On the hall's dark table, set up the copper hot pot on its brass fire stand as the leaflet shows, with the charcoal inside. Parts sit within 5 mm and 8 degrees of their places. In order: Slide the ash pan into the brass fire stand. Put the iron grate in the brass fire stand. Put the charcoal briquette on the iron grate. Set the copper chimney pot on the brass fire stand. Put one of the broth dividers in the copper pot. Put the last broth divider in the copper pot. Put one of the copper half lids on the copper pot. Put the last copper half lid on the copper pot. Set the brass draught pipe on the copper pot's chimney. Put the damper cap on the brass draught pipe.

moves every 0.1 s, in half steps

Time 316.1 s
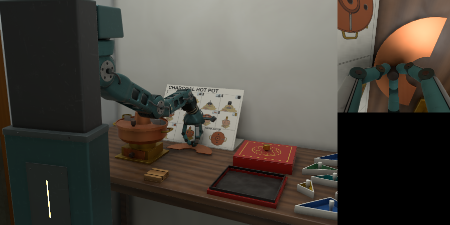C514 R530624639500600500430500429015t500484652i512507652m485509652e484567569

R498420501t500519490i478487485m524486484
R496404501t500520489i476486483m526485482
R496394501498500499500t500522488i474485481m528483480
R492398498t500522487i473485480m528483479
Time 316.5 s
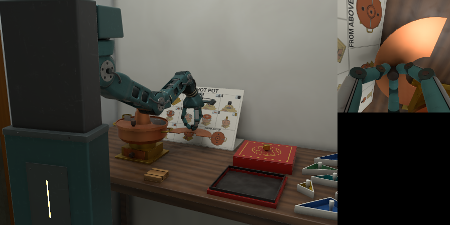C514 R529603639501600500430500429015t500484652i512507652m485509652e484564571

R488400499m528483479
R479404500m528483479
R454416499
R430432498
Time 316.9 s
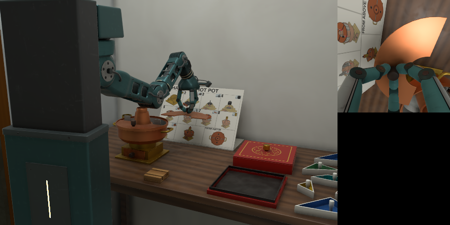C514 R522584639501600500430500429015t500484652i512507652m485509652e483558574

R413452497
R405468497
R403474496
R403474496499498502500
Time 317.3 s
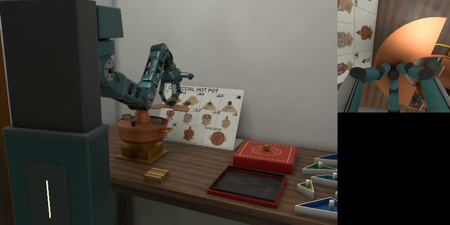C514 R501576638501600500430501429015t500484652i512507652m485509652e473561578

R401476498
R403486496
R428514497
R455542497
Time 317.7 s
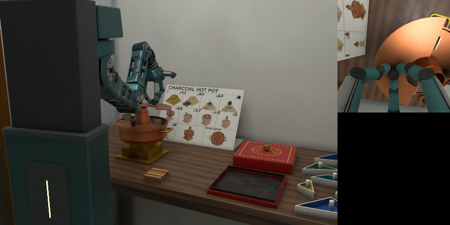C514 R484575637500600500430500428015t500484652i512507652m485509652e462564579

R477552493
R489548486
R491538481t500522488m528482479
R490526478
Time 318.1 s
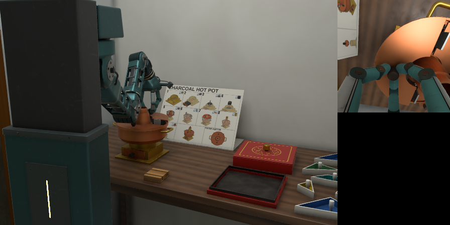C514 R480586634500600500430500428015t500484652i512507652m485509652e459573575

R492512485498500499500m528482479
Rm528482479
Rm528482479
Ri473485480m528482479
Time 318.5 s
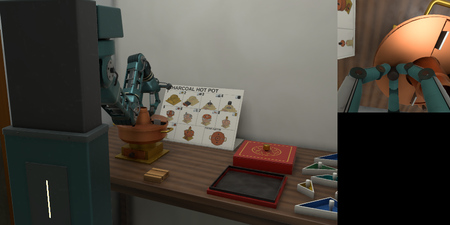C514 R479587633500600499430500428015t500484652i512507652m485509652e458575573

Ri473485480m528482479
R501500498501502502500i473485480m528482479
R501502496501504502500i473485480m528482479
R501506498i473485480m528482479
R500508500i473485480m528482479
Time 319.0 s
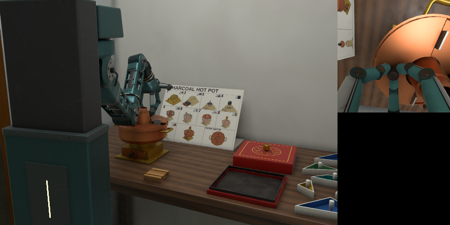C514 R480588633499600500429499429015t500484652i512507652m485509652e459575573

R498508499i473485480m528482479
R498508499i473485480m528482479
R500508500502500501500i473485480m528482479
R500506500i473485480m528482479
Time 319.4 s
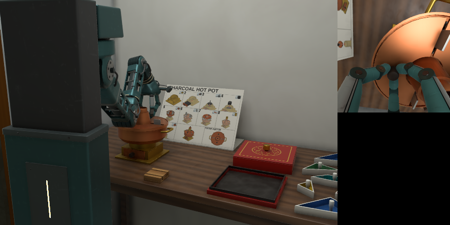C514 R479590633499600500429499429015t500484652i512507652m485509652e458577572

Ri473485480m528482479
R500500500i473485480m528482479
Ri473485480m528482479
Rt499522488i473485480m528482479
R501502498t500517491i479489486m522485485
Rt500506497i492496496m508495496
Rt500499500i501500500m499500500
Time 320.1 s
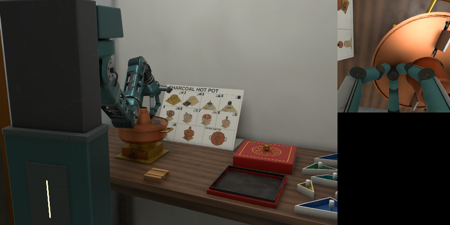C514 R480590633499600501429500429015t500484652i512507652m485509652e458577572

Rt500499500
Rt500499500i501501500m499501500
Rt500498500i502501500m499501500
Rt500498500m498501500
hold
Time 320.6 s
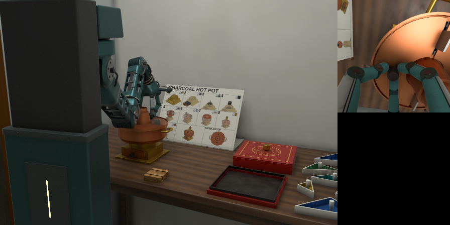C514 R480591632499600500429499429023t500480652i515509652m482511653e458577572

Ri503502500
hold
Rt500499500
hold
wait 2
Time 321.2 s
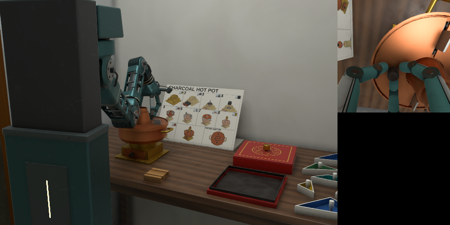C514 R480591632499600500429499429026t500479652i518510652m481511653e458577572

R500476500
R500452500499500498500
R499434502
R500428500
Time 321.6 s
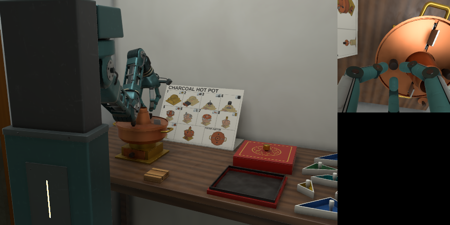C514 R479582633500600500429500429026t500479652i518511652m481511653e459572575

R500436500
R500454500
R500476500
hold
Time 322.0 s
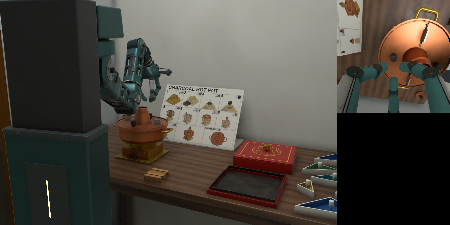C514 R479571633500600500429500429026t500479652i518511652m481511653e459565579

hold
hold
B500500504
B500500516
B500500533
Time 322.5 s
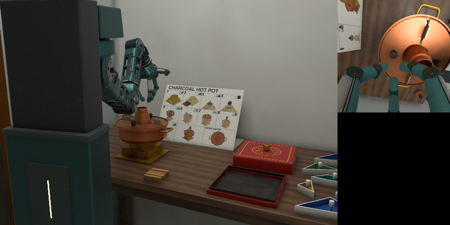C514 R475571634500600500431500427026t500479652i518511652m481511653e458565580

R496500501 B500500549
B500500560
B500500566
R498498499 B500500566
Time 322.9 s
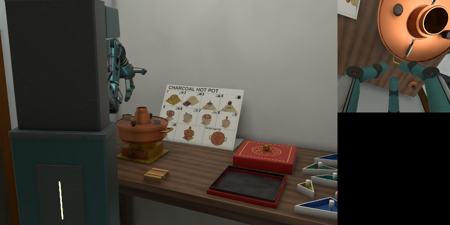C514 R447571638500600500446500416026t500479652i518511652m481511653e441565581

B500500562
B500500554
B500500541
R502500501 B500500524
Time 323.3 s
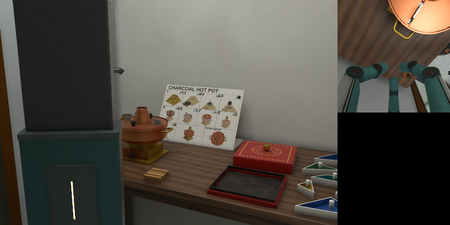C514 R423571637500600500459500409026t500479652i518511652m481511653e425565580

R504500501 B502500508
R506500500 B509500500
B522500498
B536500499
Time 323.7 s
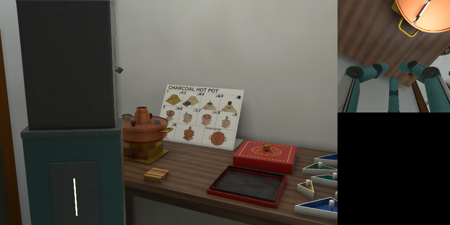C514 R423570640500600501460500409026t500479652i518511652m481511653e424565584

B547500499
B555500500
B560500500
B561500500
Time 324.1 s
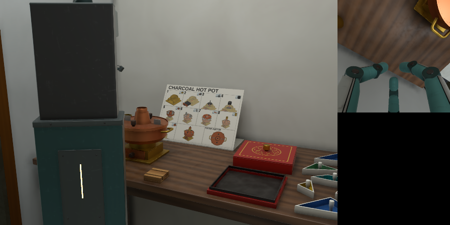C514 R421571668500600500460500409026t500479652i518511652m481511653e422565607

R500500500 B558500499
B551500499
B542500500
B530500500
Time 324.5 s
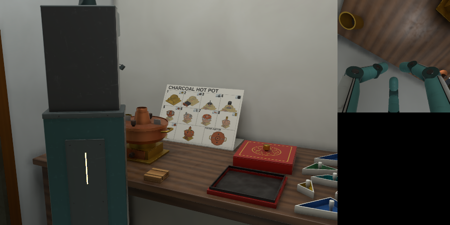C514 R419572690500600499459499409026t500479652i518511652m481511653e420565630

B517500500
hold
hold
hold
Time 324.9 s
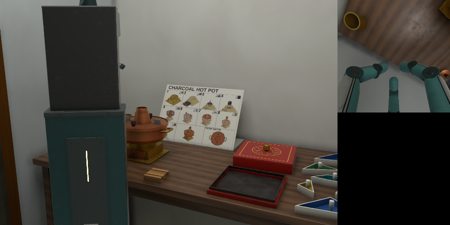C514 R419571691500600500459500409026t500479652i518511652m481511653e420565635

hold
hold
hold
hold
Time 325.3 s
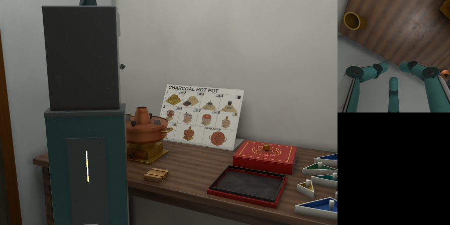C514 R419571692500600500459500409026t500479652i518511652m481511653e420565635

hold
R509514517504498499500t500495500i505503500m496502500
R520532537507496498500t500489500i510506500m491505500
R528544548509494498500t500485500i514508500m487508500
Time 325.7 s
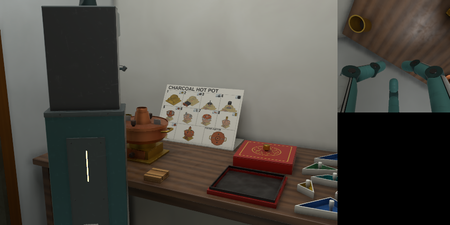C514 R421575695501600502461502408035t500474652i522513652m478513653e421566634

R530548553511494499500t500483500i515509500m485509500
R532550555511494499500t500487500i512507500m488507500
R530550555513492500500i507504500
R532550555513494500500
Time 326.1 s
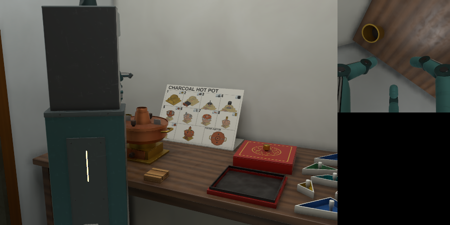C514 R429587709501599511466511406070t500456652i538522652m462522653e426570633

R531550557513494500500
R531550557513492498500
R532550555513492498500
R532550555513494500500
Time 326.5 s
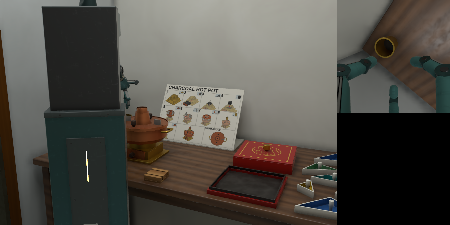C514 R436598722501598519471519406072t500455652i538522652m462522653e431570633

R530548555513494500500
R526540545511494499500
R519530535508496500500
R511516520506498500500
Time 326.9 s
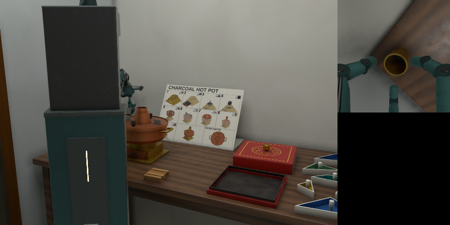C514 R441606731501597525475524406072t500455652i538522652m462522653e435567635

hold
hold
hold
R498516499t500501500i498499500m502499499
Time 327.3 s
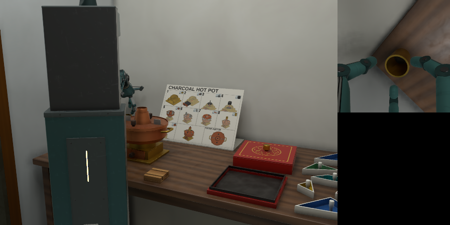C514 R441606731501596526475526407071t500455652i538522652m462522653e435567635

R496534499t500506499i492495498m508495498
R496540499t500501500i498499500m502499500
R498538499t500507499i492496499m508495499
R500534500t500499501i503502501m497502501
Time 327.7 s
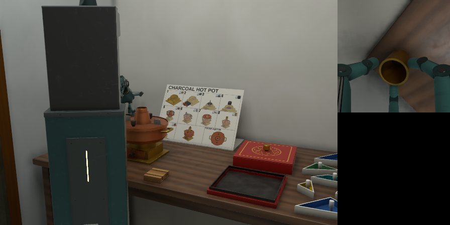C514 R440614731501597526475525407061t500459652i533519652m467519652e435569634

R500524500
R500512500
Rt500499500m498501500
hold
Rt500503500i498499500m503498500
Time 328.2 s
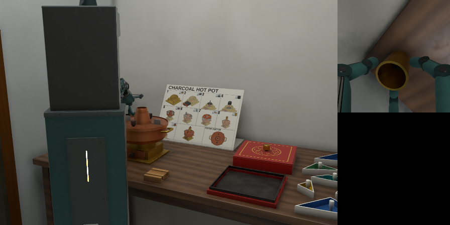C514 R440617731501597526475525407067t500458653i536521652m464521652e435570633

Rt500505500i496498500m504498500
Rt500505500i496498500m504498500
Rt500505500i496498500m504497500
Rt500501500i496498500m504497500
Ri496498500m501499500
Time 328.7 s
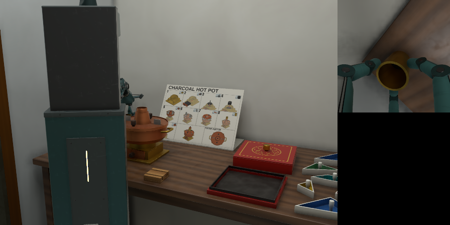C514 R440617731501597526475525407057t500464653i532519652m468518653e435570633

Rt500504499i497498499m503498499
Rt500511497i489494496m511493496
Rt500517495i482489493m519489493
Rt500518494i480488492m522487491
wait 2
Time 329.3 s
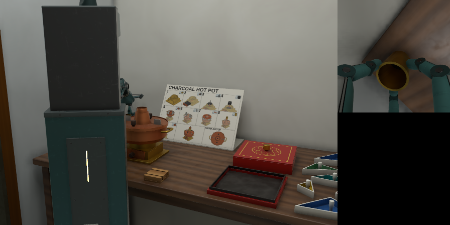C514 R440617731501597526475525407052t500466652i530517652m470517652e435570633

R500488500
R500476500
R500474500
R500478500
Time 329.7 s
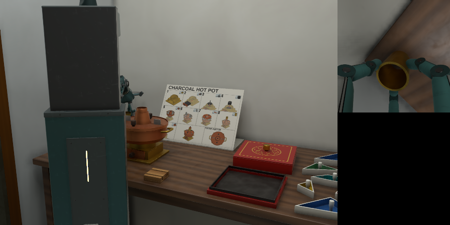C514 R440613731501597526475525407052t500466652i530517652m470517652e435569634

R500488500
hold
hold
R500498500
R501494498
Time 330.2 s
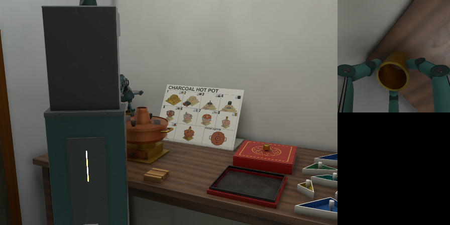C514 R440612731501597526475525407052t500466652i530517652m470517652e435569634

R501486498e500488500
R500478500e500476500
R500470500e500468500
R501464498e500464500
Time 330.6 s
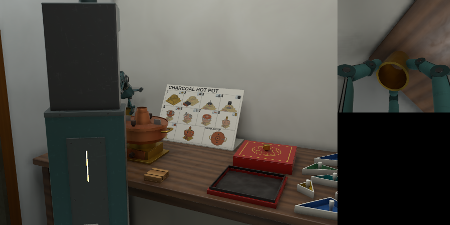C514 R440607731501597526475525407052t500466652i530517652m470517652e435565634

R500456500e500458500
R500450500e499456502
R500450500e499456502
R500452500e500458500
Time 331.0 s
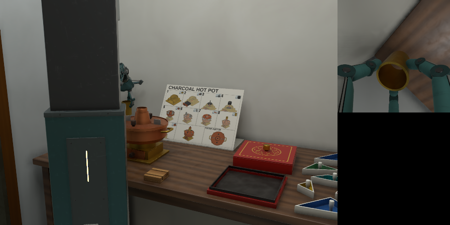C514 R440597731501597526475526407052t500466652i530517652m470517652e435555634

R501456498e500460500
R501458498e500460500
R500458500e500458500
R500460500e500458500
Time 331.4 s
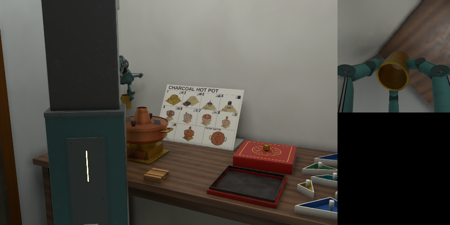C514 R440587731501597526475525407052t500466652i530517652m470517652e435546634

R500460500e500458500
R500458500e500458500
R500458500e500460500
R501460498e500462500
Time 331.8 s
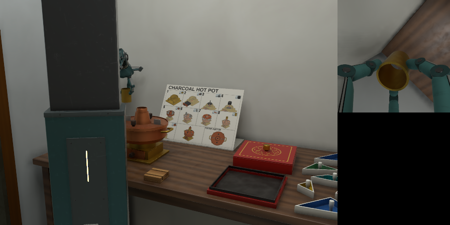C514 R440578731501597526475525407052t500466652i530517652m470517652e435537634

R501458498e500460500
R500458500e500458500
R500456500e500458500
R498460499e500458500
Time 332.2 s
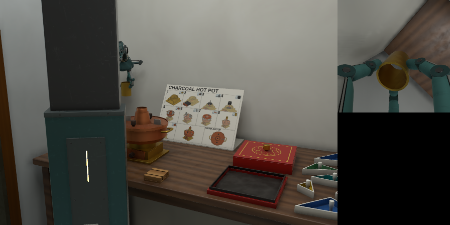C514 R440569731501597526475525407052t500466652i530517652m470517652e435528634

R498458499e500458500
R500458500e500458500
R500456500e500458500
R501458498e500460500
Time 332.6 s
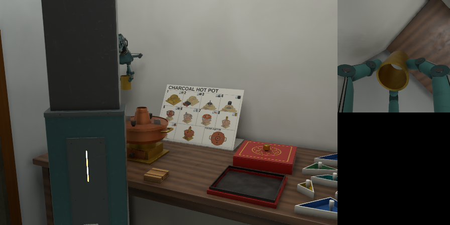C514 R440559731501597526475525407052t500466652i530517652m470517652e435519634

R501458498e500460500
R500458500e500458500
R500458500e500458500
R500458500e500458500
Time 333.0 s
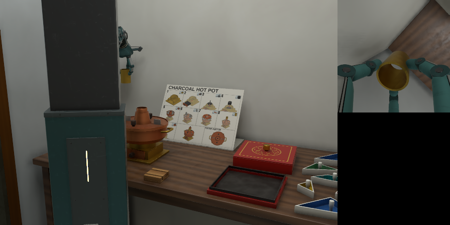C514 R440550731501597526475525407052t500466652i530517652m470517652e435509634

R500458500e500460500
R500458500e500460500
R501464498e500460500
R501472498e501462498
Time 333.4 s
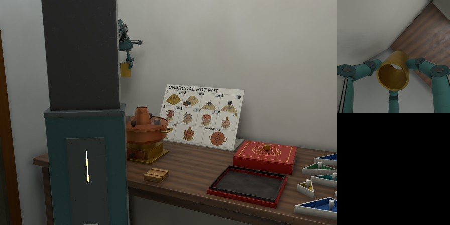C514 R440542731501597526475525407052t500466652i530517652m470517652e435501634

R501480498e500474500
R500488500e500488500
hold
hold
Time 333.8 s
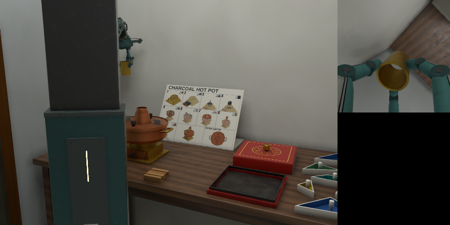C514 R440541731501597526475525407052t500466652i530517652m470517652e435497634

R505500474500506500500
R514504446500516500500i480490492m521487491
R521510421498524501500i480490492m521487491
R524510405500530500500i480490492m521487491
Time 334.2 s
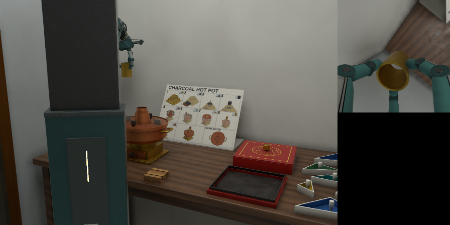C514 R443542721503597525465525410052t500466652i530517652m470517652e434508626

R527514395500532500500i480490492m521487491
R527518393498532499500i480490492m521487491
R529518394498532499500i480490492m521487491
R529516396498532499500i479490492m521487491
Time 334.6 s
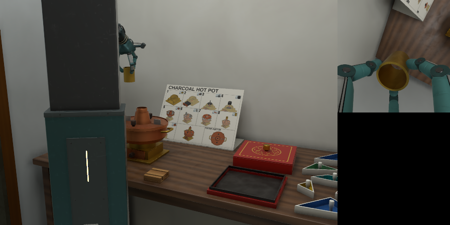C514 R450546695510596524442526422052t500466652i530517652m470517652e434523610

R529516396498532499500i479490492m521487491
R529516396498534501500i479490492m521487491
R529516396498534501500i480490492m521487491
R529518396498532499500i479490492m521487491
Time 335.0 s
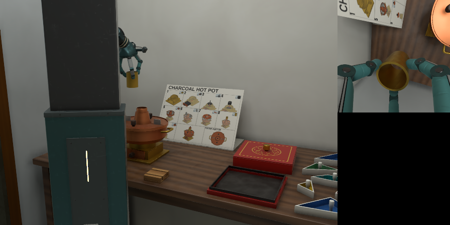C514 R456549672515597521425525439052t500466652i530517652m470517652e434532595

R529518396498532499500i479490492m521487491
R529516396498532499500i479490492m521487491
R529516396498534499500i479490492m521487491
R529518394498534499500i479490492m521487491
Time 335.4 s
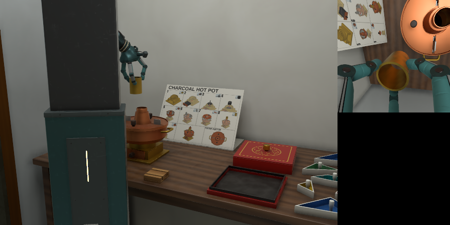C514 R463553649519597517412525459052t500466652i530517652m470517652e434537579

R529518396498532499500i479490492m521487491
R529518396498532499500i479490492m521487491
R528518398498532499500i479490492m521487491
R526520405498530499500i479490492m521487491
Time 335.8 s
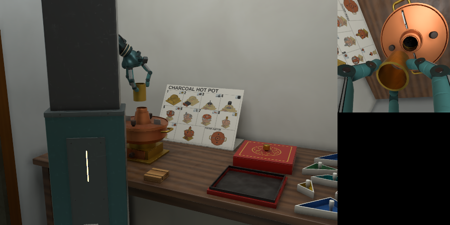C514 R468557629523597512406525478052t500466652i530517652m470517652e434539562

R520522427498524499500i479490492m521487491
R513520450500516500500i479490492m521487491
R505510474500508500500i479490492m521487491
R502502494498502499500i479490492m521487491
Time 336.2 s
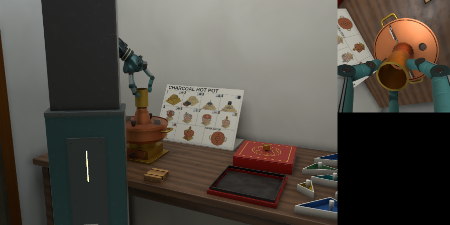C514 R471561617524597509404525491052t500466652i530517652m470517652e433539551

Ri479490492m521487491
Ri479490492m521487491
Ri479490492m521487491
R500502500499500502500i479490492m521487491
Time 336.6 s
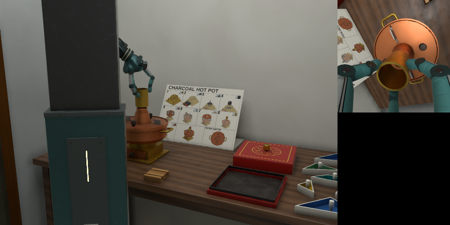C514 R471561617524597508404525490052t500466652i530517652m470517652e433539552

R500506500i479490492m521487491
R500508500i479490492m521487491
R500510500i479490492m521487491
R500508500i479490492m521487491
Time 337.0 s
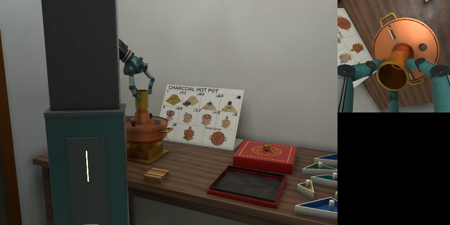C514 R471563617523597508403524490052t500466652i530517652m470517652e433539551

R500506500i479490492m521487491
R498508499i479490492m521487491
R498510499i479490492m521487491
R500510500i479491492m520486491
